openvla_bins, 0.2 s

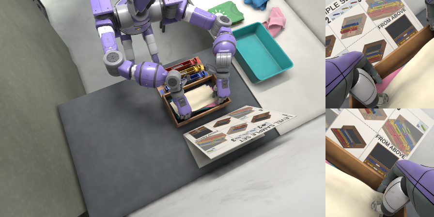R 114 29 916, 3 44 90, 45 80 -40, 10, tips 15 29 124, 15 64 125, 7 43 75, -10 40 66. L 294 -52 956, -7 45 89, -25 -87 42, 13, tips 15 -27 124, 15 -67 125, 6 -43 74, -10 -40 66. Base. Camera 933, 4 -32 -95

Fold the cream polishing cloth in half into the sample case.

128 124 118 129 128 129 27 128 128 128 128 128 128 128 128 128 128 128 128 128 124 118 128 128 128 35 128 128 128 128 128 128 128 128 128 128 128 128 128 128 128
